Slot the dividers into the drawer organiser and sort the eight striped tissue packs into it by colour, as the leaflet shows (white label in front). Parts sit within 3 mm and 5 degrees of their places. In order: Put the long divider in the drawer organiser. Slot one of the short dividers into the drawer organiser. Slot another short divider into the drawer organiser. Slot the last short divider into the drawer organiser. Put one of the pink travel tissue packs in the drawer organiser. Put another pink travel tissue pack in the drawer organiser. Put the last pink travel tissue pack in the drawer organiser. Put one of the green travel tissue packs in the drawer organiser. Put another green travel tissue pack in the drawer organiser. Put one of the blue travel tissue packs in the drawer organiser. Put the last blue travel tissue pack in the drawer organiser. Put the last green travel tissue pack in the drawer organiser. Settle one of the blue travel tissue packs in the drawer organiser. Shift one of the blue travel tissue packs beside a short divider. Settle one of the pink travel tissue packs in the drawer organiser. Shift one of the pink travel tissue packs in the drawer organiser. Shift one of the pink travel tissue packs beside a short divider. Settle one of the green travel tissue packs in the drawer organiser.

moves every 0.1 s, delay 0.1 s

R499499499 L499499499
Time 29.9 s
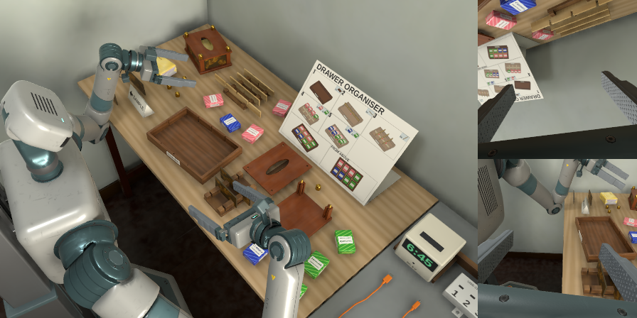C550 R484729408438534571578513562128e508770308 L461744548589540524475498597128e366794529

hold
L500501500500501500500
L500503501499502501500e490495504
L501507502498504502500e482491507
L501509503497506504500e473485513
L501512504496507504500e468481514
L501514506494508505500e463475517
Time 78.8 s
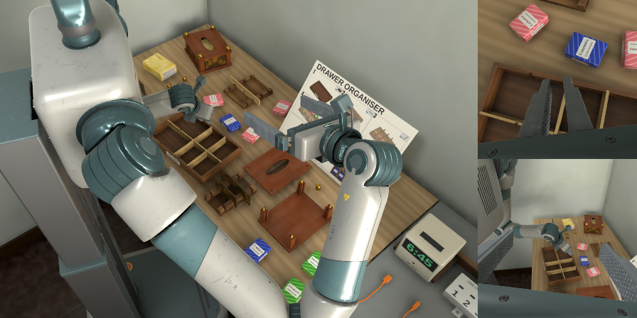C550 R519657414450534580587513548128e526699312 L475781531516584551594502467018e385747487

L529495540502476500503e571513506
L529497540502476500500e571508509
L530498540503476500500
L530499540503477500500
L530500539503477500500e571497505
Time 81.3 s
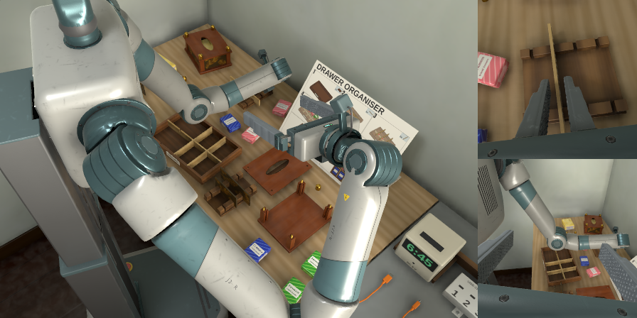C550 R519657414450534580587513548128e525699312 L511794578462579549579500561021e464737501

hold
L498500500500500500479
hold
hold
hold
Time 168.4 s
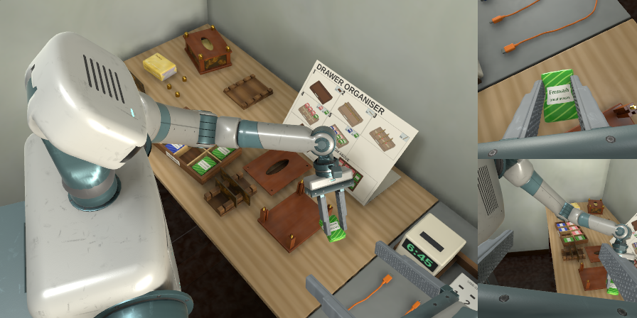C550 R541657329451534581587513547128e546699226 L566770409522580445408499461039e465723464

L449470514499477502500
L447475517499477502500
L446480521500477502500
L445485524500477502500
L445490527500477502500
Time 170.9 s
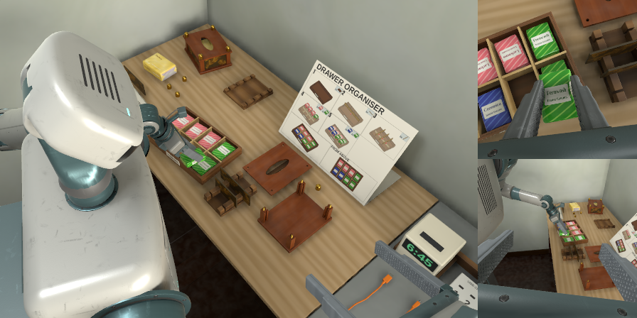C550 R541657329451534581587513547128e546699226 L465779487543586527557498418039e359704439

L488514538501484501500
L494508524501490501500
hold
hold
L499500499
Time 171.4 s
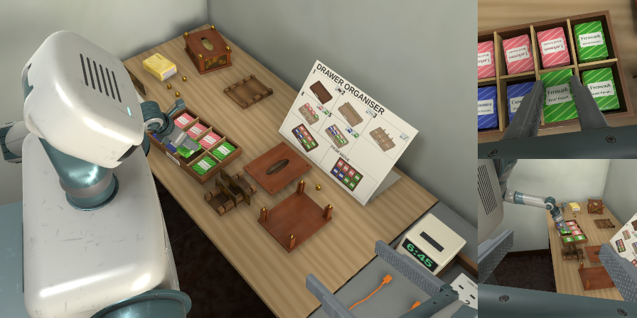C550 R541657329451534581587513547128e546699226 L461784500536587535571500429039e363709438

hold
hold
hold
hold
L500499499
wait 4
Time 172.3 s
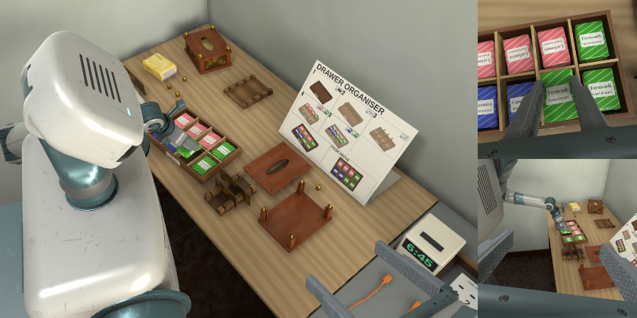C550 R541657329451534581587513547128e546699226 L461785500535587535571500429039e363710437

hold
hold
hold
hold
hold
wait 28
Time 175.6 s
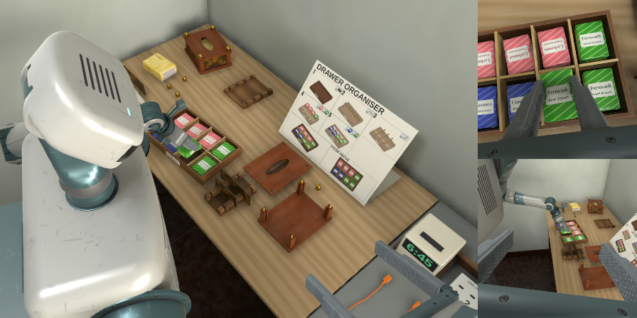C550 R541657329451534581587513547128e546699226 L461785500535587535571500429039e363710437

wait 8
L500503500495500504500
L502508500490499509500
L503513502487499512500
L503517502487500512500
L501515502489500510500
L500511501492500508500
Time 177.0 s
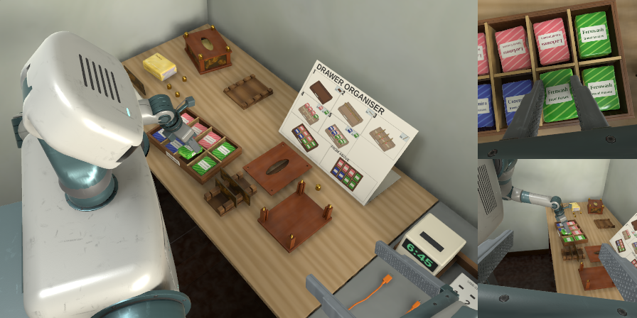C550 R541657329451534581587514547128e546699226 L462790501523595523571499430039e372709452

L499506499
L499502499498500502500
hold
hold
hold
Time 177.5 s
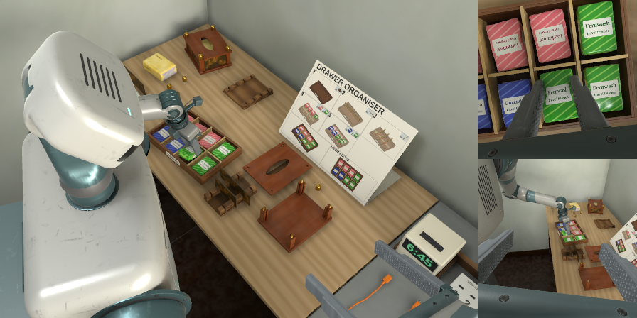C550 R540657329451534581587513547128e546699226 L462792501518597517571500430039e374708455

hold
L500499500500500500515
hold
hold
hold
L499498499501500500504
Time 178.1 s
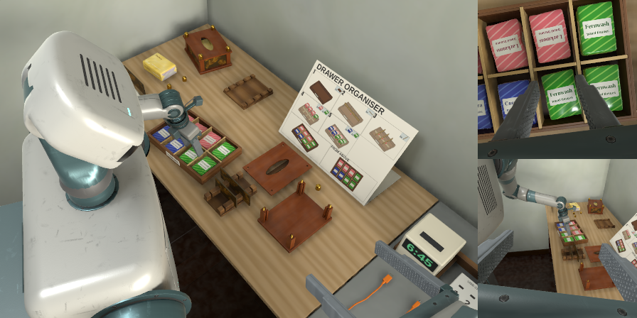C550 R541657329451534581587513547128e546699226 L463792501518597517571500430054e375708455

L498489499501500499500
L496480498503500497525
L491472498506500493500
L485468496511500489527
L478466495514500486500
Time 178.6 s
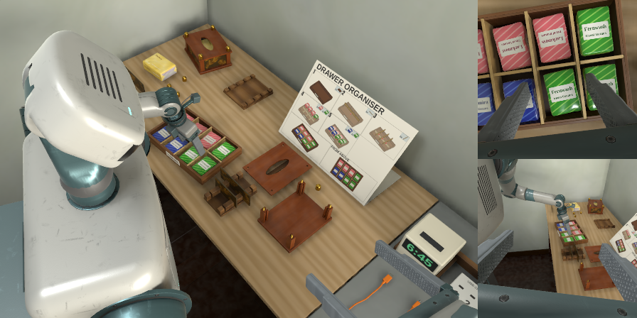C550 R541657329451534581587514547128e546699226 L462787501521596520571499430083e371706453

L474464493516500485517
L472466493517500484500
L471471493517500485500
L475481494514500487500
L480491496511499490500
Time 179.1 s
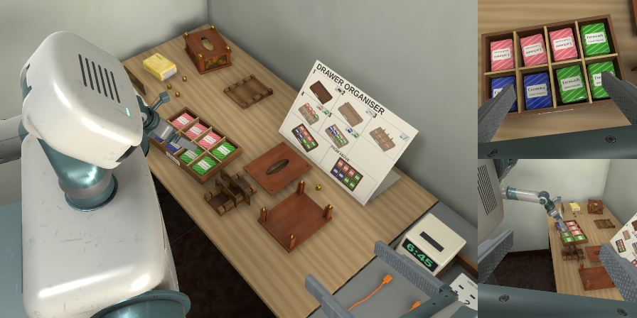C550 R540657329451534581587513547128e546699226 L450772498542581542571499429128e350701423

L488497497
L493500499
L497499500501500499500
L499500500
hold
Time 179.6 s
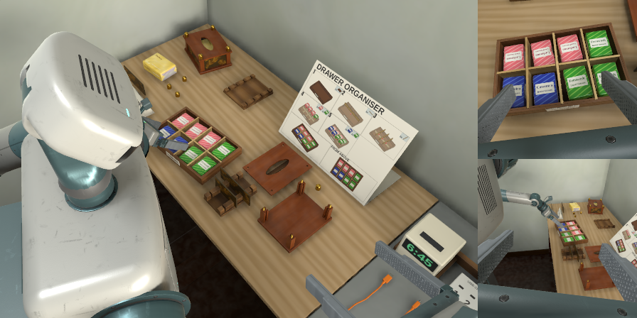C550 R541657329451534581587513547128e546699226 L446771497547574547571500430128e348701416

L501500500500500500472
L506501500
L514504501500498500460
L522515502500497500460
L527526503500496500460
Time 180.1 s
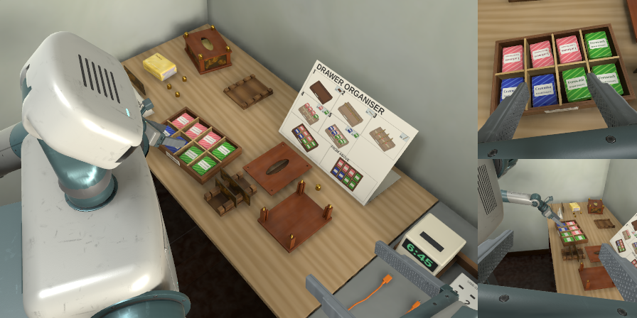C550 R540657329451534581587513547128e546699226 L448771497547574548572500430084e349703416

L528535503500496500465
L526536503500496500500
L520531502500496500500
L513524501500497500500
L507514500
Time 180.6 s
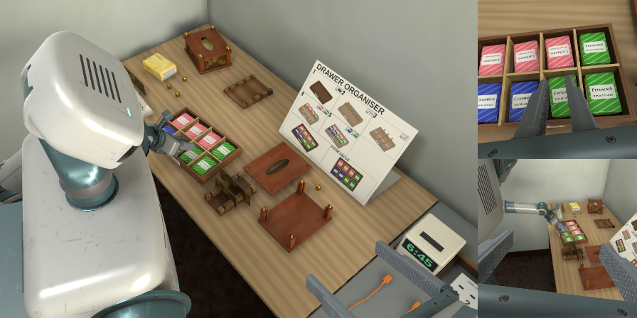C550 R541657329451534581587513547128e546699226 L460785499544574551576500435024e365722413

L502506500
hold
hold
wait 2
L499505500
L499510500
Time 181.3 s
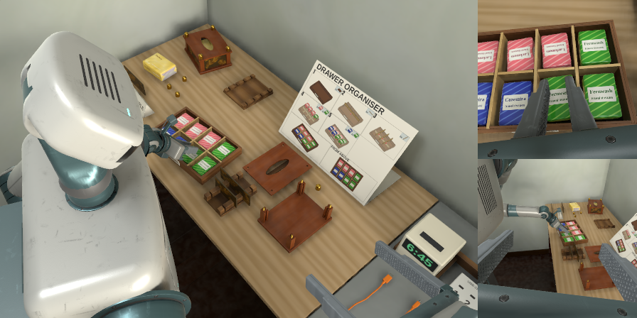C550 R541657329451534581587513547128e546699226 L462788499543574551576500436024e366723413

L499514500500499500500
L499514500
L499510500
hold
L499501500501501500500
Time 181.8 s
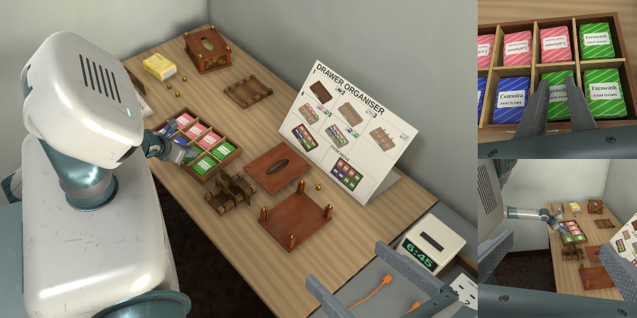C550 R541657329451534581587513547128e546699226 L462793499543574551577500436024e368725411

L499500500500502500500
L499500500500502500500
L499499501500502500500
L498500501500502500500
L498499501500503500500
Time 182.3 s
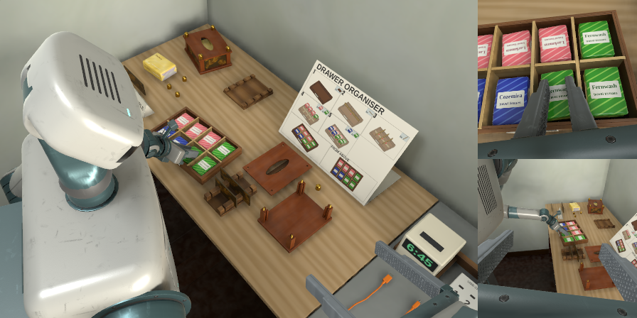C550 R541657329451534581587513547128e546699226 L462793499544574551576500435024e368724413

L498500500500503500500
L499499500
L499500500500502500500
L499499501500502500500
L499500501500503500500
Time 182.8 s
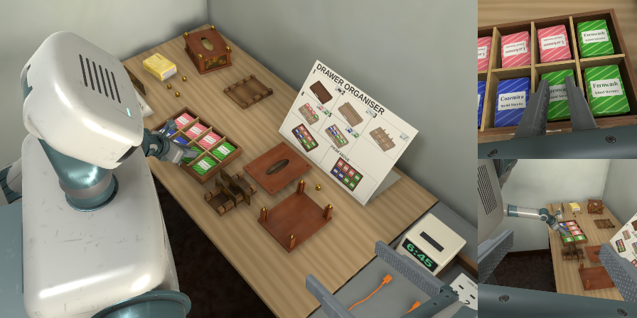C550 R541657329451534581587513547128e546699226 L461793499546574549573500432024e365721416

L499500500500503500500
L499500500500503500500
hold
hold
L499498500500501500500
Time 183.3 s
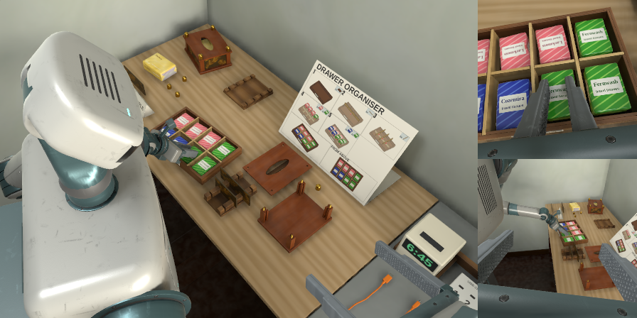C550 R541657329451534581587513547128e546699226 L461793499548574547570500429024e364719418

L498490500
L498481501
L493476505
L486477511500499500500
L475485520500498500500
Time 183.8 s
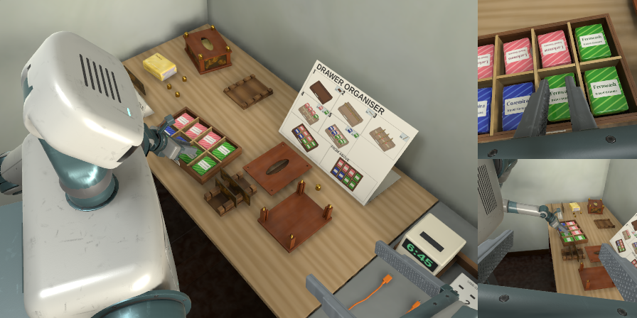C550 R541657329451534581587513547128e546699226 L460788500548574547570500429024e361715421

L467496526
L468505526500498500500
L475509520
L485507511
hold
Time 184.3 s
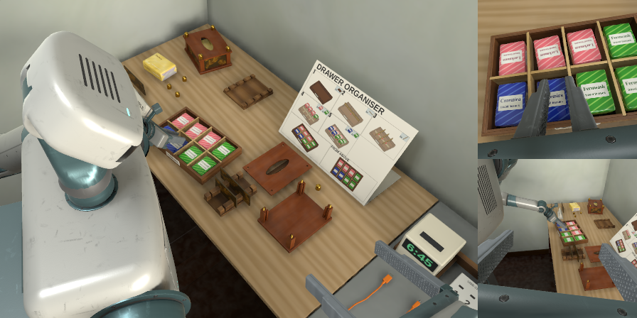C550 R540657329451534581587513547128e546699226 L449787510547574548572500430024e356707427

hold
hold
hold
L499505500
L499511500500500499500
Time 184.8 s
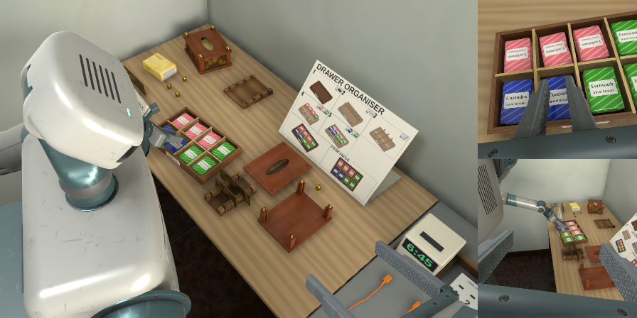C550 R541657329451534581587513547128e546699226 L448788511546574548572500430024e356707427

L499515499
L499515499
hold
hold
L500501501
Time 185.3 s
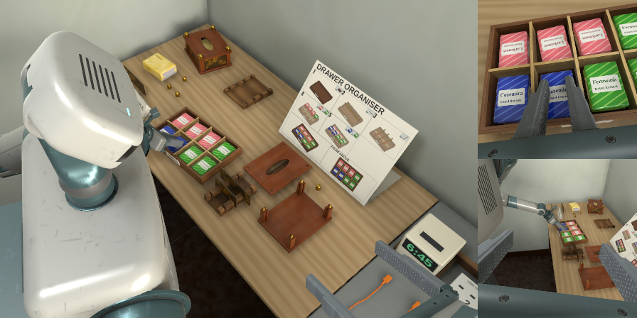C550 R541657329451534581587513547128e546699226 L448793511547574548572500430024e358709426

L501500502
L502500504500501500500
hold
L501500503
L500498501
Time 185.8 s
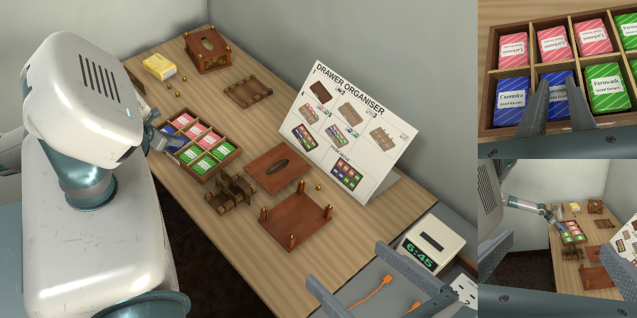C550 R541657329451534581587513547128e546699226 L448794512547574548571500430024e358709428

L500488500
L500479500
L503478505497500503500
L506484510493501507500
L512492518488501511500
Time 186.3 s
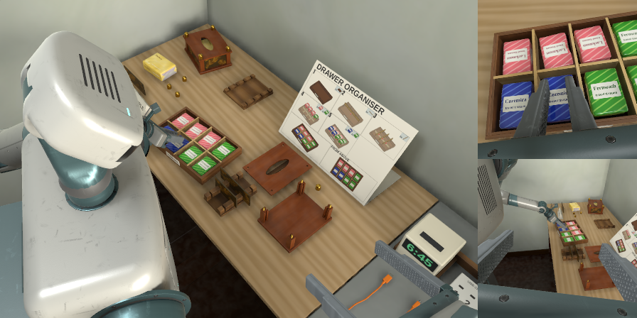C550 R541657329451534581587513547128e546699226 L449789512547575547571500430024e357707430

L514497526485501514500
L516499535484501516500
L512498541485501516500
L495498539490501510500
L474500530496501503500
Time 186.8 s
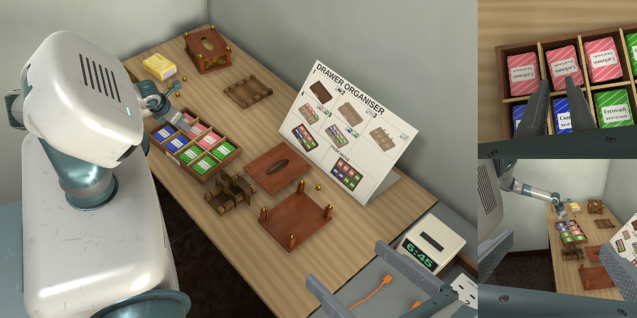C550 R541657329451534581587514547128e546699226 L455787526529591528570500429024e371694464

L459503509505501495500
L457502492512501488500
L462502480516501485500
L470500479516501484500
L480499483514501486500
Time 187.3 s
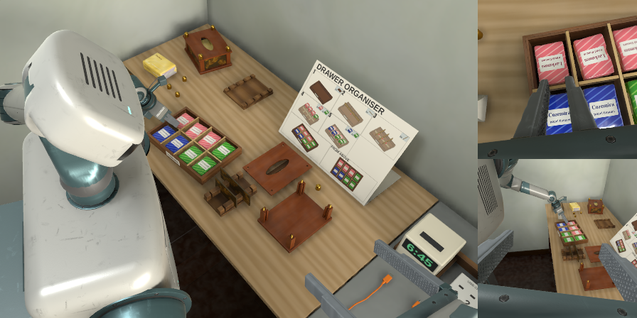C550 R540657329451534581587513547128e546699226 L440788528539584537569499427024e357695447

L487499488511500489500
L492499493
L496499496503500497500
hold
hold
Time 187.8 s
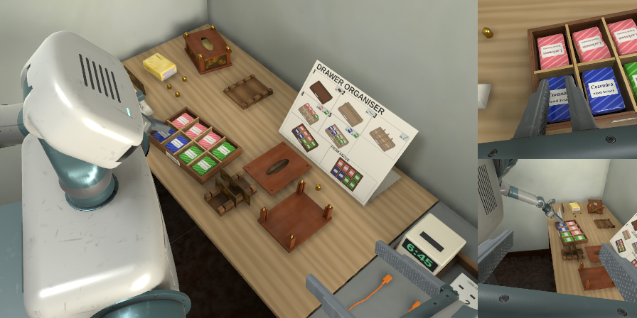C550 R541657329451534581587513547128e546699226 L436788524549574546568500427024e353696438

hold
hold
L499505499
L499510499
L499514500
L499514500
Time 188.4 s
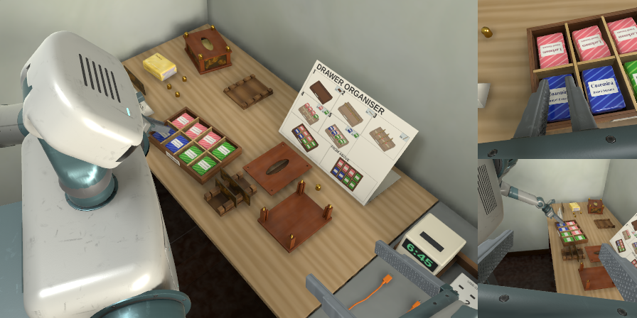C550 R541657329451534581587513547128e546699226 L435790524549574546568500427024e354697439

L499509500
L499505499500500501500
hold
L500499500500499500500
L499499500500498500500
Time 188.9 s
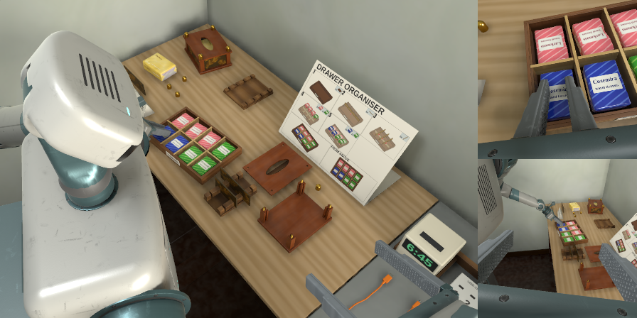C550 R541657329451534581587513547128e546699226 L435794524549574546568500427024e355698439

L500499501
L500500500500498500500
L500500500500498500500
L499500500500497500500
hold
